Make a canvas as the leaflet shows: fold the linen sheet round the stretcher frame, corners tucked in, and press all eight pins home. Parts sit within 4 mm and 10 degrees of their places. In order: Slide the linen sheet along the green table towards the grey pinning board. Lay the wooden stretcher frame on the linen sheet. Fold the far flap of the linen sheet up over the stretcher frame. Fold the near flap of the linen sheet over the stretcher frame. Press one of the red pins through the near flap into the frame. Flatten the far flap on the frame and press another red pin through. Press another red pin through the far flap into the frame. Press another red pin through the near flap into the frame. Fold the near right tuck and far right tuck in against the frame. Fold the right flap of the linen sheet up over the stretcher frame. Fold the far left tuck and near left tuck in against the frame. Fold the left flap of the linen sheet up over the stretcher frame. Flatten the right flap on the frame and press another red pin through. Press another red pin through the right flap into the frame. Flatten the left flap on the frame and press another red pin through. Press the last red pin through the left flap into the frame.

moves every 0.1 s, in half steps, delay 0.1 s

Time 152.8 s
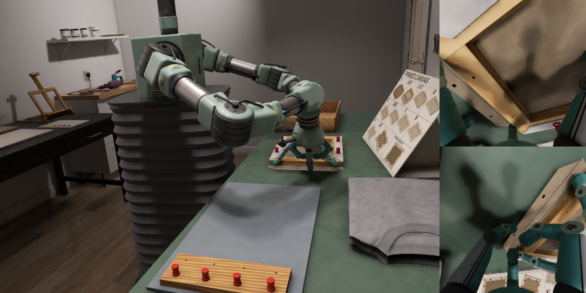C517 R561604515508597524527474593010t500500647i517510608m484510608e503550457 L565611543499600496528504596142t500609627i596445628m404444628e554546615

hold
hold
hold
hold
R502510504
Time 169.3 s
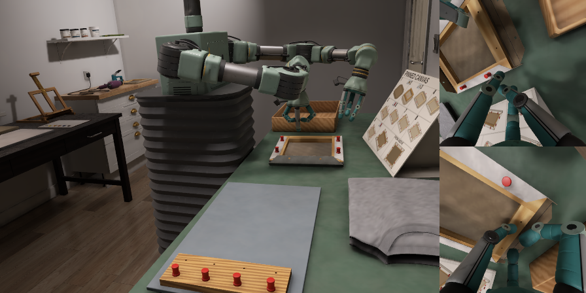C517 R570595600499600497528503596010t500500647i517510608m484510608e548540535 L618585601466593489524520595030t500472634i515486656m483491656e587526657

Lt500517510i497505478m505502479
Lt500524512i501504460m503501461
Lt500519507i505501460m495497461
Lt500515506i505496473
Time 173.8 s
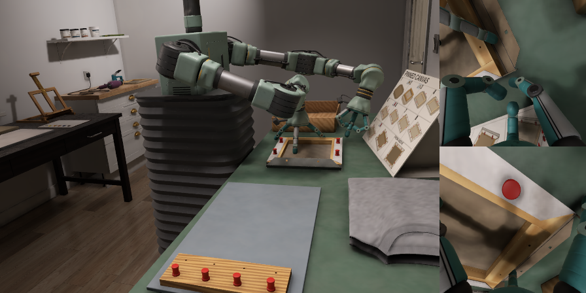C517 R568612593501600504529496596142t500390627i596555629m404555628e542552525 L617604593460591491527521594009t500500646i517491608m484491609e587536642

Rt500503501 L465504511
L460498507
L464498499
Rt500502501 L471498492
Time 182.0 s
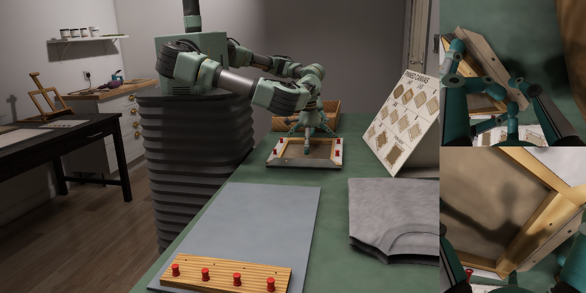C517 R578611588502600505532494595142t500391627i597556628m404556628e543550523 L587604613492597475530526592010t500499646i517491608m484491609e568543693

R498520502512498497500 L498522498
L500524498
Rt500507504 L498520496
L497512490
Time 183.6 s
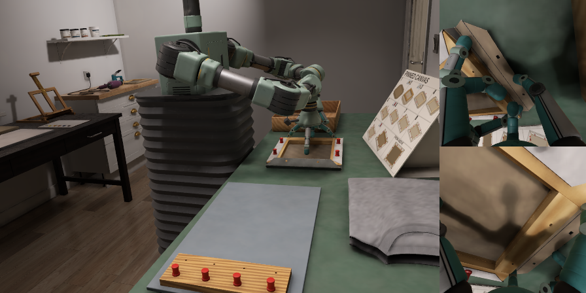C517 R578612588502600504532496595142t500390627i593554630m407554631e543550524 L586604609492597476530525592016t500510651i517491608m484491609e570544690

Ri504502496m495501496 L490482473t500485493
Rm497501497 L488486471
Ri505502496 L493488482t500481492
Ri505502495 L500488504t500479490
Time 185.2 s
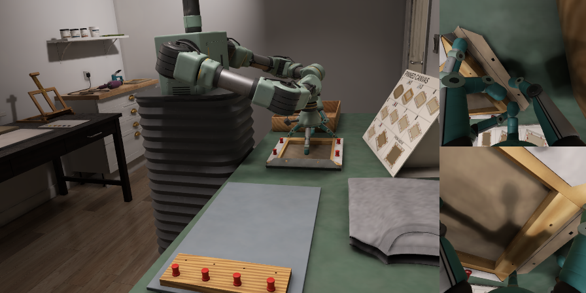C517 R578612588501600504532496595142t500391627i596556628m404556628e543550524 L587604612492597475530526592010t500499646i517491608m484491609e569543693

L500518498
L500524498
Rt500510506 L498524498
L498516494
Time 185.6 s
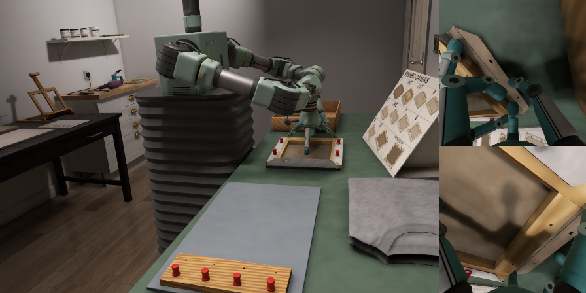C517 R578612588501600504532496595142t500391627i596556628m404555628e543550524 L587607612492597475530526592010t500499646i517491608m484491609e568545692

L495508488
L493504484
L493502480t500502501
L493496484t500502502
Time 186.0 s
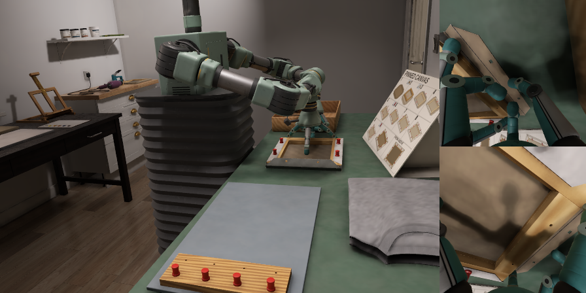C517 R578612588501600504532496595142t500391627i596556628m404555628e543550524 L587608611492597475530526592010t500499646i517491608m484491609e568545692

L493490484t500502501
L493488486t500500501
Rt500510507 L493484488
L495482488t500496498
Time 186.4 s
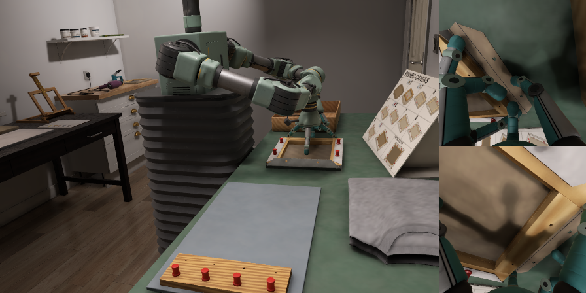C517 R578612588501600503532496595142t500391627i596556628m404555628e543550524 L586606610492597476530526592012t500505649i517491608m484491609e569545691

L493478486
L493478484t500493497
R496514504518496495500 L493478482t500492496
R496512504520496495500t500511507 L493480480t500490495
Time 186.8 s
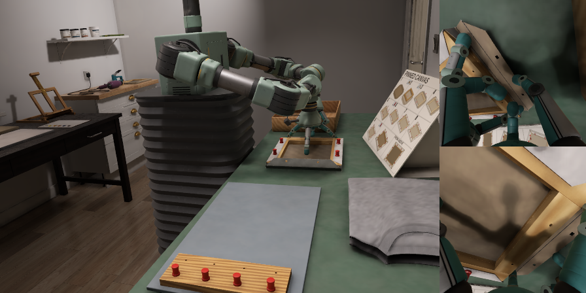C517 R578612588501600504532496595142t500390627i596556628m404555628e543550524 L586604609492597476530525592014t500508651i517491608m484491609e570544690

R496512504522498492500i499499500 L490482479
L490486479t500488494
R498514504520498495500 L493492482t500487494
Lt500486493
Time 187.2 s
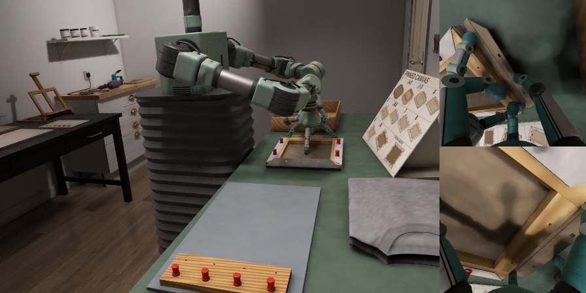C517 R578611588502600505531494595142t500390627i593554630m404555629e543551523 L585601608492597476530525592016t500510651i517491608m484491609e571543689

Rt500512507i503502497 Lt500485492
Ri504502497 Lt500484492
Ri504502496 Lt500483491
Ri502501499 Lt500482490
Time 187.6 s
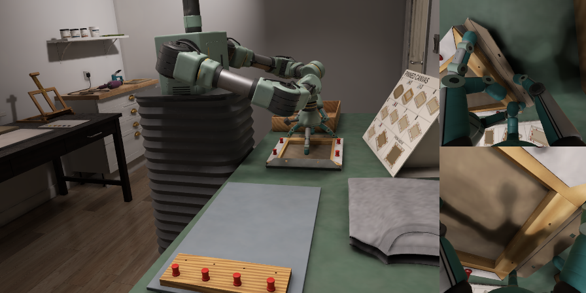C517 R578611588502600506531494595142t500391627i595555629m404555629e543551523 L585601608492597477530525592015t500509651i517491608m484491609e571543688

Lt500481489
Lt500480489
Ri499499501 Lt500481489
Rt500512508 Lt500485491
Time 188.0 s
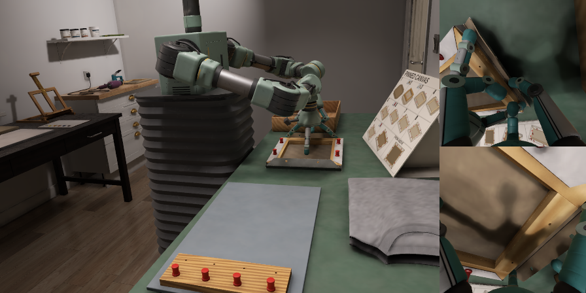C517 R578611588502600506531494595142t500391627i597556628m404555629e543551523 L585601607492597476530525592013t500495643i517491608m484491609e572543688

hold
Lt500497498
Lt500501500
Lt500500499
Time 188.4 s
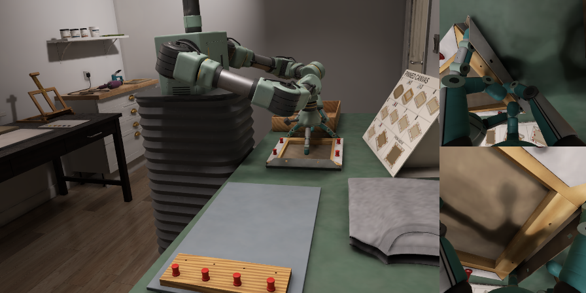C517 R578611588502600506531494595142t500391627i596555629m404555629e543550523 L585601606492597476530526592017t500488639i517491608m484491609e571544688

Lt500501500
Lt500499499
R498516504518498495500 L498496498t500500501
R498516506520498495500 L498492498t500501501
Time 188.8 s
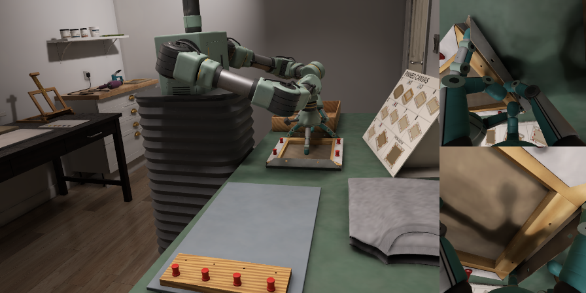C517 R578611588502600506531494595142t500391627i596555629m404555629e543550523 L585601606492597475530526592016t500490640i517491608m484491609e571544688

R498514506522498492500 L498488496t500502502
R498514506524498492500 L498486494t500503503
R498514506524498492500 L495486490t500504503
R498514506524498492500t500513508 L495488486t500505503
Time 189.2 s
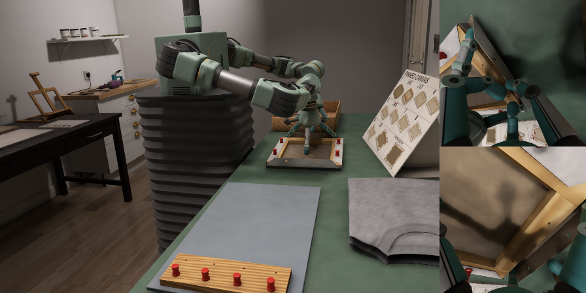C517 R578610588503600508531492595142t500390627i596555629m404555629e542551522 L585599606492597475530526592012t500495645i517491608m484491609e572543688

L498492494t500505503
L503496508t500504502
L508502522
R498520506518496497500 L510508533
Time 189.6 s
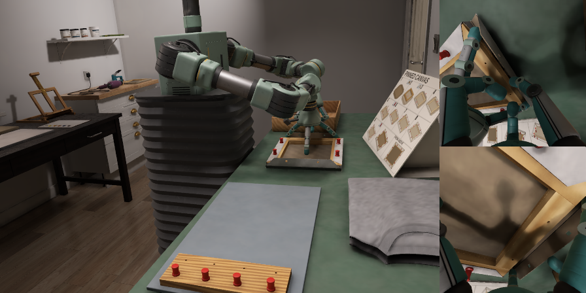C517 R578610588504600509532490594142t500390627i596555629m404555629e542551521 L585599605492597476530526592011t500502648i517491608m484491609e572543687

R498522506516496497500 L511518535
R496524506514496497500 L508528531t500499499
R498522506514498497500t500514509 L508530522t500498499
L503522514
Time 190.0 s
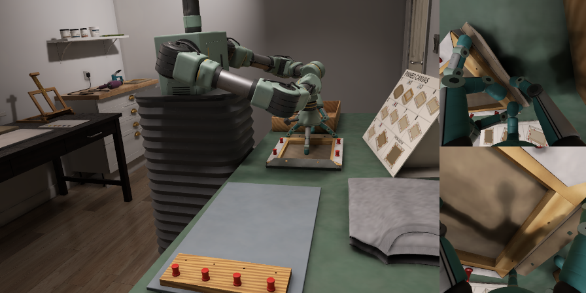C517 R578611588503600508531492595142t500390627i596555629m404555629e542551522 L586602611492597475530526592010t500501647i517491608m484491609e570543691

R498520504516498495500
hold
hold
hold
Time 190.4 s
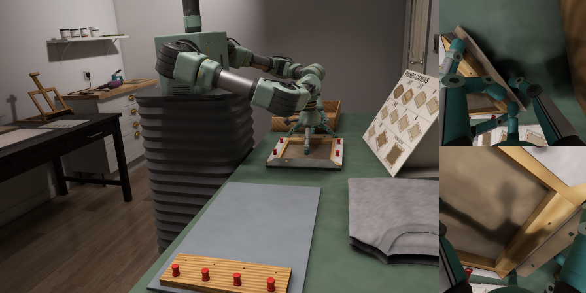C517 R578611588503600506531493595142t500390627i596555629m404555628e543551523 L587604612492597475530526592009t500500647i517491608m484491609e569544692

R498516504517498491500 L529490490
R498516504517498487500 L561484480
R496514504519498483500 L598476463502500504500
R496512504519498481500t500515509 L617476452507502512500
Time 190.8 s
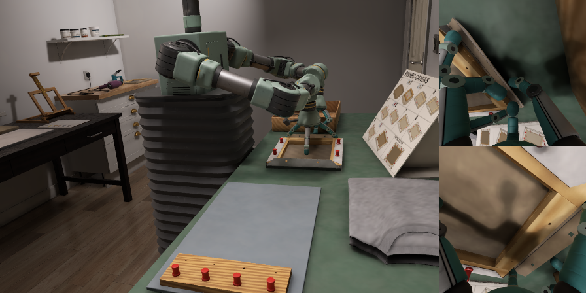C517 R578611588505600506531493595142t500390627i596555629m404555628e542551522 L591603610492597475530526592009t500500647i517491608m484491609e570543691

L614484446512502523500
L598494443516504533500
L576502446519506539500
R498518504518498493500 L563506449519506539500
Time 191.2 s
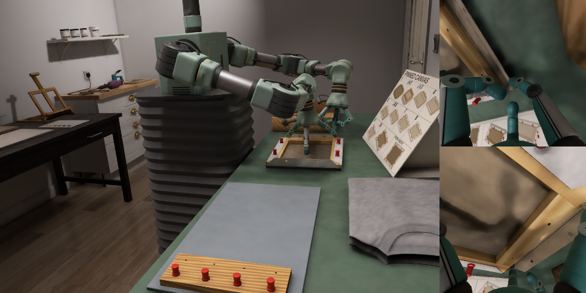C517 R578610588510599506531491595142t500391627i596555629m404555628e542551521 L609601602476596483528524593009t500500647i517491608m484491609e582540669

L547512453516504533500
L529524456514502525500
L505530462
Ri499500500 L484526475
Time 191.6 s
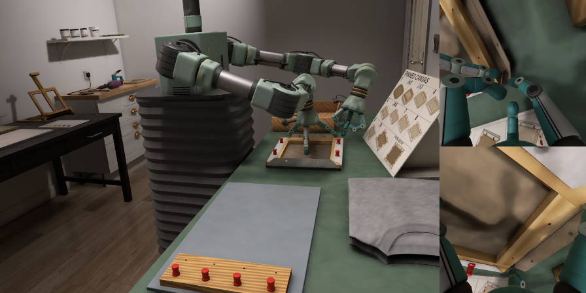C517 R578610588511599506531491595142t500391627i596555629m404555628e542551521 L615603596462592490527521594009t500500647i517491608m484491609e586537651

L471514484502500502500
L469506488
L475502488
Ri502500498 L485502485
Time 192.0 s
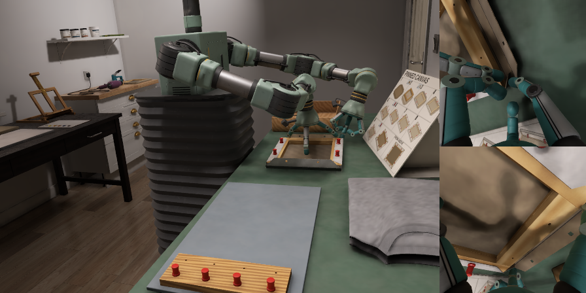C517 R578610588511599506531491595142t500391627i594555630m404555628e542551521 L611606593460591492527520594009t500500647i517491608m484491609e586539647

R498516504514498497500 L493506486
R502510504506498500500 L497514490
R504506504500496504500i503501497 L500518494
R504502506497496510500i504501497 L500518498
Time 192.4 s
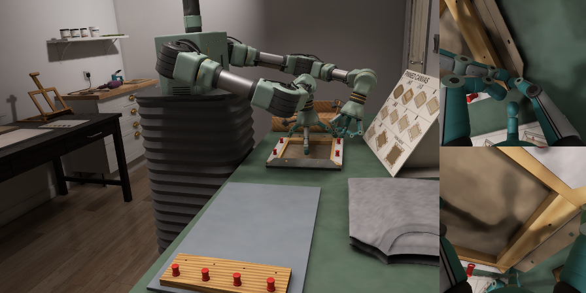C517 R578610588510599505531493595142t500392627i593555630m405555629e542551521 L610607591460591492526520594010t500498646i517491608m484491609e586540646

R504500504495496512500t500512508i504501496
R504502502495498514500t500508506i504501496 Lt500504502
R500502496499500512500t500504503i502501498 Lt500506503
R497504490t500501501i502502498 Lt500507504
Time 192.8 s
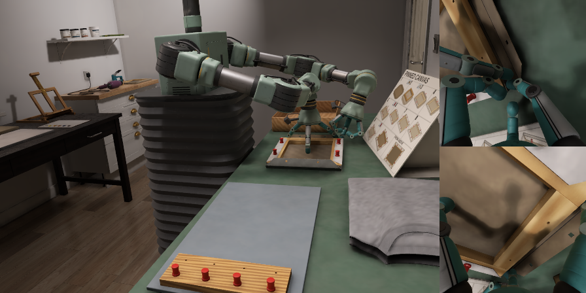C517 R579611588501600500530500595142t500401634i594554630m405555629e544548526 L610608591460591491527521594012t500495643i517491608m484491609e586540646

R495502488504502502500t500498499
R495504490506502500500t500496498 Lt500507505
R495506492510502497500t500494497 Lt500508505
R498510496514500495500t500494496 Lt500509506
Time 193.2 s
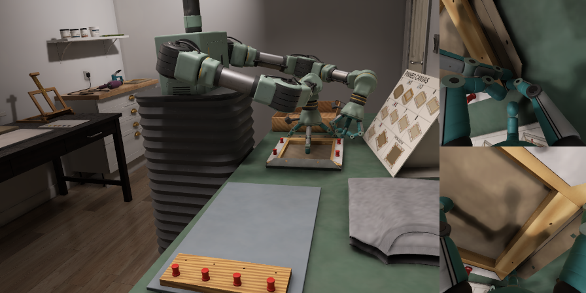C517 R578611587500600501531499595142t500397632i595556628m405555629e544549525 L610608591460591491527521594012t500496644i517491608m484491609e586540646

R498514496516500495500t500495496 Lt500510506
R498518496516500495500t500496497 Lt500511506
R498520494516500495500t500497498 L500502502t500512507
L505484510
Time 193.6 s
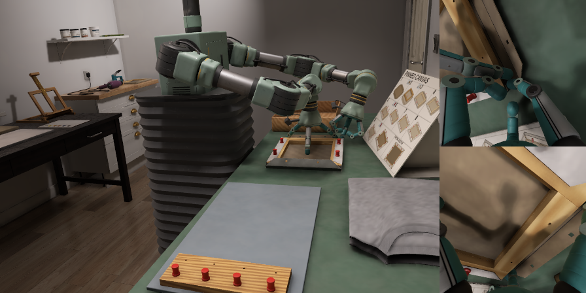C517 R579611588502600505531494595142t500391627i595555628m405555629e543550523 L610608591460591491527521594012t500496644i517491608m484491609e586540645

L510470523500500496500t500513507
L507460542497498488500t500513507
L496460552490496479500
L478466558486494467500
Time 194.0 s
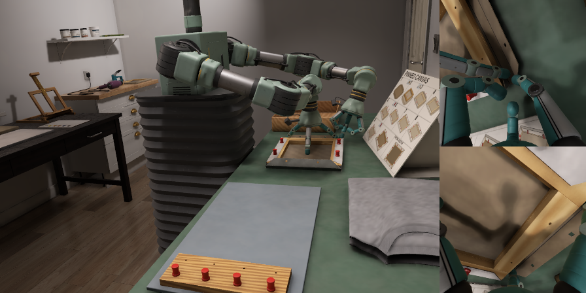C517 R579611588502600504531495595142t500391627i595555628m405555629e543550523 L612604595462592490527521594014t500508651i517491608m484491609e586538649

L458476559481494461500t500496498
L442482558479494457500t500491496
L422490558481494461500t500491495
L398502553486496473500
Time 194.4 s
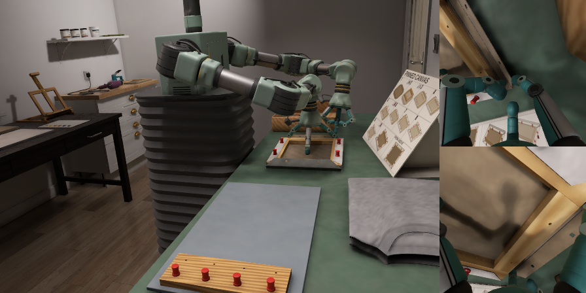C517 R579611588502600504531495595142t500391627i595555628m405555629e543550523 L607601604482596480529524593012t500504649i517491608m484491609e581539671

L385512544491498485500
L390516534
L415514522
L449508514
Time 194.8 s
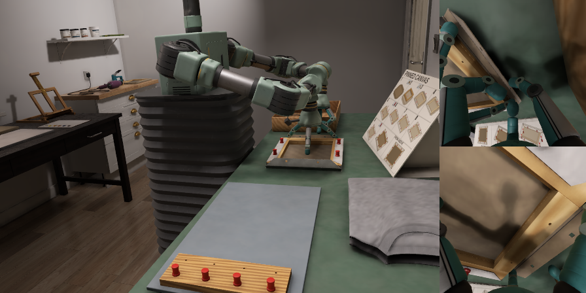C517 R579611588502600504531495595142t500391627i595555628m405555629e543550523 L590603611492597475530526592009t500500647i517491608m484491609e570543691

L474502506
hold
L496498498
hold
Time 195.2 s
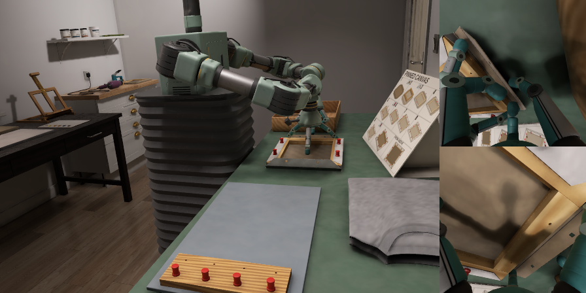C517 R579611588502600504531495595142t500391627i595555628m405555629e543550523 L587603612492596475530526592009t500500647i517491608m484491609e569543693

hold
hold
R500518494514502497500 L500516494
R500518496 L499530488500502500500
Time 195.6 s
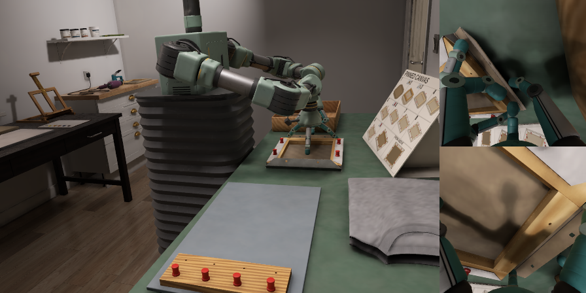C517 R579611588502600504531495595142t500391627i595555628m405555629e543550523 L587604612492596475530526592009t500500647i517491608m484491609e569543693

L497532480
R500516496 L492520470
L489508465
R498516496516500495500t500500501 L487502465
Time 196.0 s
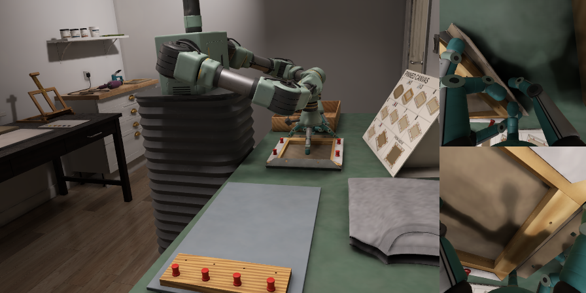C517 R579612588502600504532496595142t500390627i595555628m405555629e543550524 L586608609491596475531526591010t500499646i517491608m484491609e569546690

L488500469
R498514494516500495500t500501501 L490498475t500502502
R498514494518500495500 L490494479
R498512494t500502501 L493492482t500502502
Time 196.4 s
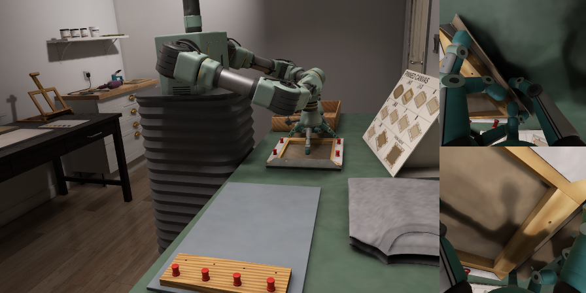C517 R579612588502600505532495595142t500389626i596555628m405555629e543550524 L585607606492596475530526592010t500500646i517491608m484491609e571547687

R498512494518500495500t500502501 L493490484
R498512494518500495500 L493488486
R498512496520500495500t500502501 L493488486t500498499
L493488486t500496498
